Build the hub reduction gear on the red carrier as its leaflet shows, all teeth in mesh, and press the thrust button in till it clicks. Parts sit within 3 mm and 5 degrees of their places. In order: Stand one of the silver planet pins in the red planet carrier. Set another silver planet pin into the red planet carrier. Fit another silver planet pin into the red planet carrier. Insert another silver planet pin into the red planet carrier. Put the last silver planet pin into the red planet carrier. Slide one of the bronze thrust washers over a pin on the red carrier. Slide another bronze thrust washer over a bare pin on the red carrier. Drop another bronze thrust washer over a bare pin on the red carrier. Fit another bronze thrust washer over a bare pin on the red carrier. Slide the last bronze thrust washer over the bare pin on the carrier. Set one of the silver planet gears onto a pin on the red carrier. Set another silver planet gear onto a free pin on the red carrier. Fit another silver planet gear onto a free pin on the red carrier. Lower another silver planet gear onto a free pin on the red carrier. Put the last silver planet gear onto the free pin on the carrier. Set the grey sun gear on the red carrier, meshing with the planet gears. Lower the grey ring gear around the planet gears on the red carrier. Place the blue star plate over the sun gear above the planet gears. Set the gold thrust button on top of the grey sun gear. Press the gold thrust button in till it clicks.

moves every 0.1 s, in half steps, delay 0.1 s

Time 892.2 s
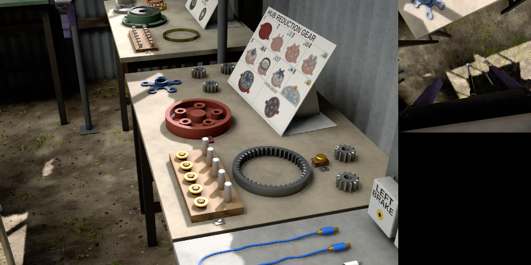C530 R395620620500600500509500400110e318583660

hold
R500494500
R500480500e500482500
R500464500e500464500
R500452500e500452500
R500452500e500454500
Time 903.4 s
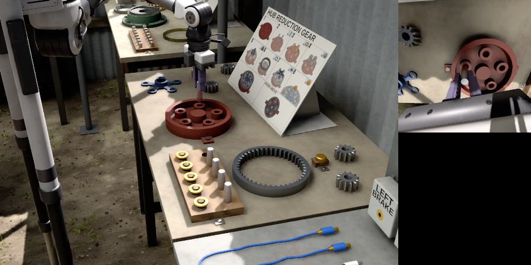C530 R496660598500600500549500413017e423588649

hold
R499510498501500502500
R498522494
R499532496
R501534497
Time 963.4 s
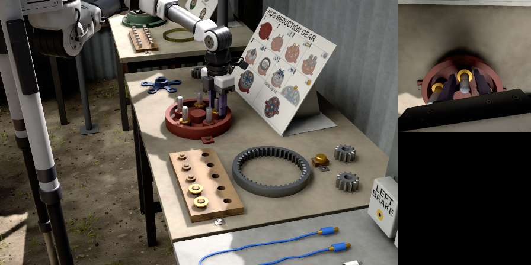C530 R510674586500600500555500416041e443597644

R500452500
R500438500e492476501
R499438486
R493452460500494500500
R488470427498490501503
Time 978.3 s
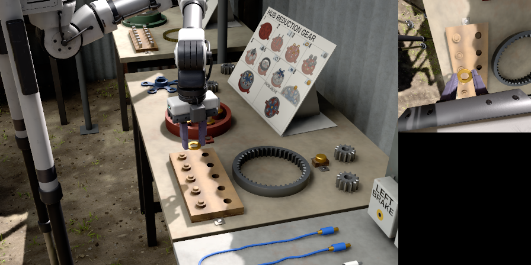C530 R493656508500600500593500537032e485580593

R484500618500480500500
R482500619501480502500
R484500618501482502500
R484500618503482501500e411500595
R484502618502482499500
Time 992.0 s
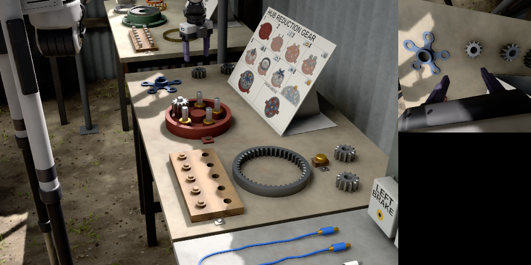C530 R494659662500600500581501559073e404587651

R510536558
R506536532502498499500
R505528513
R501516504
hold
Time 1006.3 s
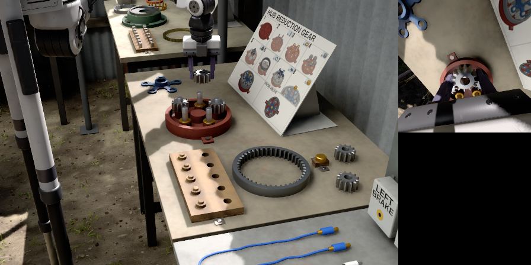C530 R497654602500600501600500500053e421581648

R497510488
hold
hold
hold
R500510500501500502500
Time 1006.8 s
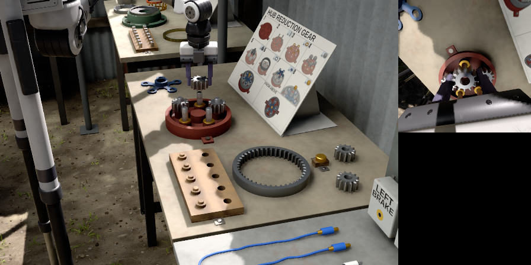C530 R496656598500600500600500498053e423582648

R500522500
R500534500
R500538500
R500536500
R500532500
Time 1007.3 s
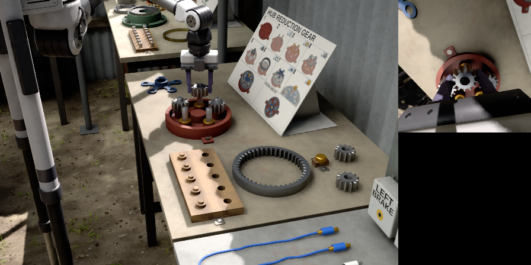C530 R496665598499600500600501498053e425586648

R500528500
R500526500
R498520501
R498512501
R500504500
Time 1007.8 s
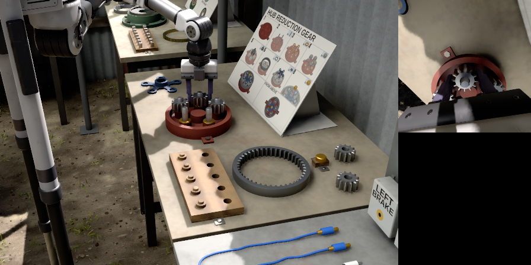C530 R496671598499600500600501498053e426589649

hold
hold
R500498500
hold
hold
hold
R500500500500500500510
R500500500500500500506
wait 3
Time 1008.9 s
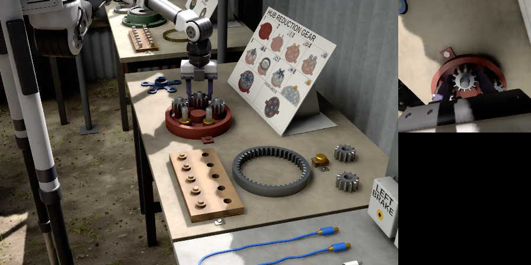C530 R496671598500600500600500498053e426589649

hold
R500494500
R500480500
R500462500
R500446500
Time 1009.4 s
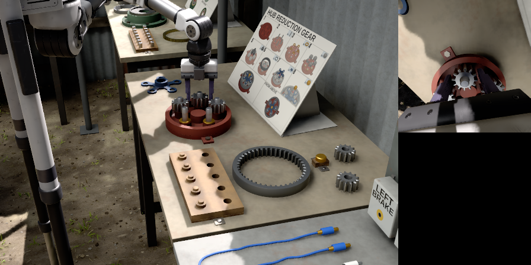C530 R496669598499600500600501498059e425588649

R500444500
R500456500
R500474500
hold
R500498500
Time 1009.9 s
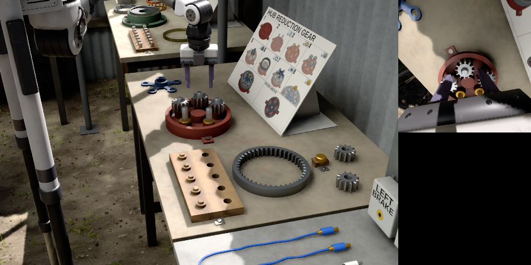C530 R496658598500600500600500498059e423582648

hold
hold
B500499500
B500494500
B499487500
B498478499
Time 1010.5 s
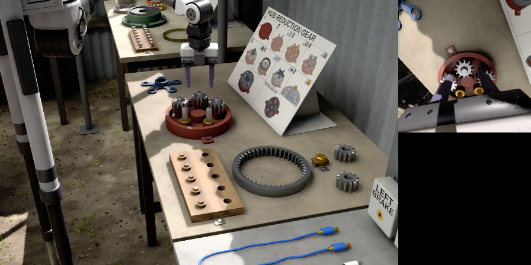C530 R497658597500600500600500498059e424582647

B497471499
B497465499
B497461499
B497459499
B496459499
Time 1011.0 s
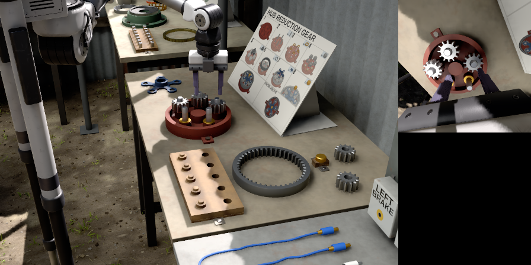C530 R504658581500600500600500498059e430582633

B496461499
B497465499
B498470500
B498476500
B499483500
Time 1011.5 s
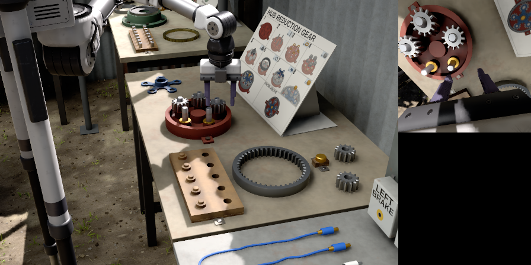C530 R511658564499600500600501497059e438582616

B499491499
hold
hold
hold
hold
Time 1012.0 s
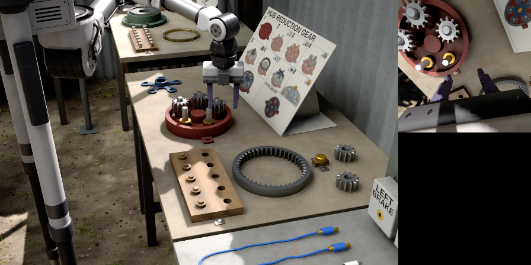C530 R513658561500600500600500497059e440582611

hold
R517500493500504500500
R539500485500506500503
R571502472500512500500
R596502464500516500506
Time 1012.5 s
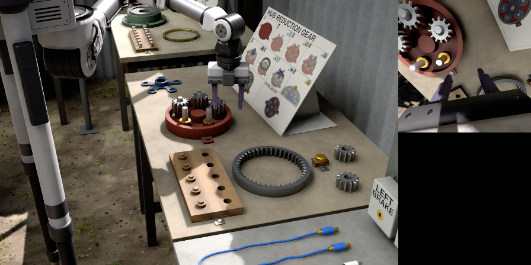C530 R520658558499600500600501493059e448583610

R609502459500520500500
R612502456499520498500
R612502456501520497500
R612502458501520497504
R612500458501520497500
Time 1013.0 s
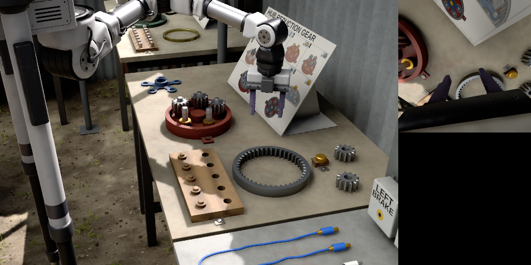C530 R545659549499600500597501477069e469587600

R614500457499520498503
R612502456499520498500
R612502458501518497500
R612502458501518497500
R610504459501518497504
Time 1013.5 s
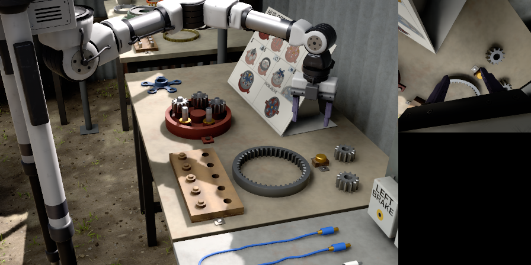C530 R574659538500600500592500461072e491593581

R596510464501518497500
R575518472501514497500
R552526484501510497500
R532530489
R518526497
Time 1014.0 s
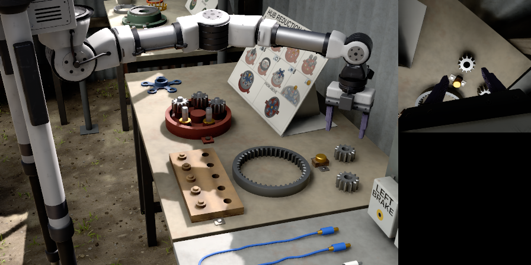C530 R593664531500600500587500450076e506599556

R508518499500500500500
hold
hold
hold
hold
hold
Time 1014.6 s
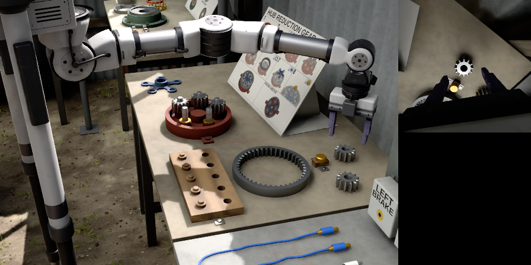C530 R594667530500600500587500450076e507602552

R501514502
R502530506500498500500
R500544506
R500548504500498500500
R501544502
R501536502
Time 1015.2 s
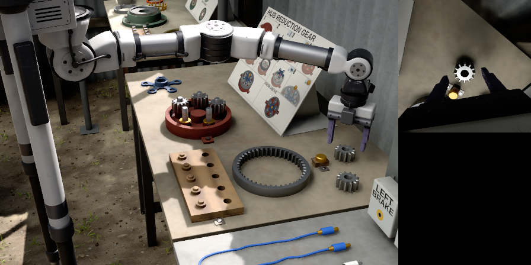C530 R594674531500600500587500451076e507606551

R500526500
R500516500
hold
R500502500
R500500500500500500465
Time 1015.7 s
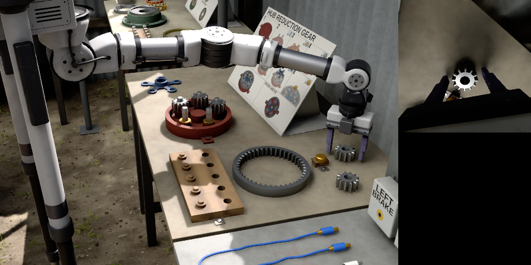C530 R595680531500600500587500451076e507609550

hold
hold
hold
hold
hold
R500498500
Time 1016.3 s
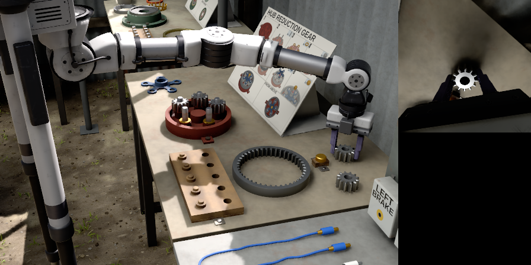C530 R595680531500600500587500451053e507609550

R500482500
R500458500
R500422500
R496394501
R481392507
R460408514
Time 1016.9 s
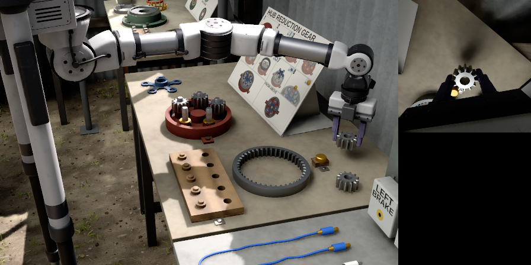C530 R595667531500600500587500451053e507602552

R429440528
R404466536
R388488542
R385496541498502501500
R385500541
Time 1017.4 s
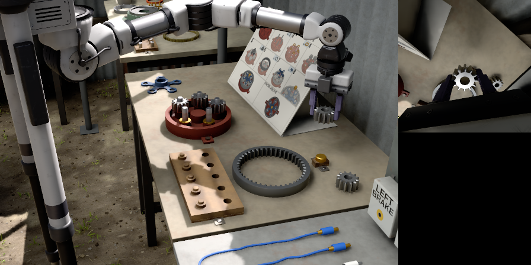C530 R576653538501600501587500451053e494591576

R386500543
R386500543
R385500541499502503500
R387500540
R388500542
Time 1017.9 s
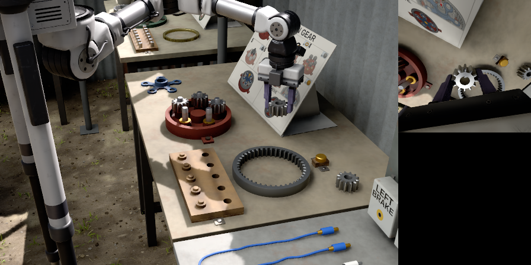C530 R547653549501600500587499450053e472587598

R388500542
R387498540
R387498540501502502500
R388500542
R388500542
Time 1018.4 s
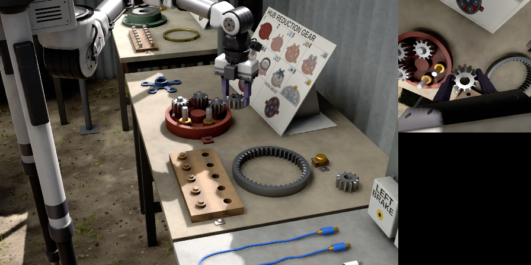C530 R519653559501600500586500449053e446584610

R390500541
R399500538498502501500
R412504533
R432508525
R451512517
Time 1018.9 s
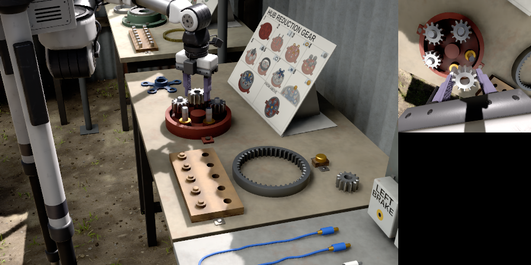C530 R491654569500600500586500448053e411584614

R470512510
R485512506
hold
R500502500
hold
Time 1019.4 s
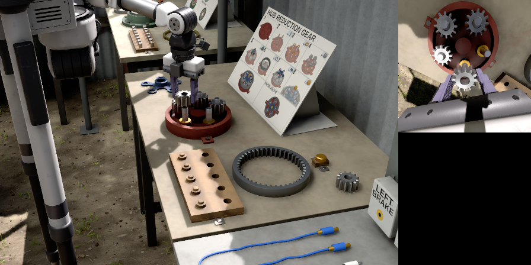C530 R485657571500600500586500448053e407585613

hold
R500510500
R500522500500502500500
R500534500
R501538502
R500536500
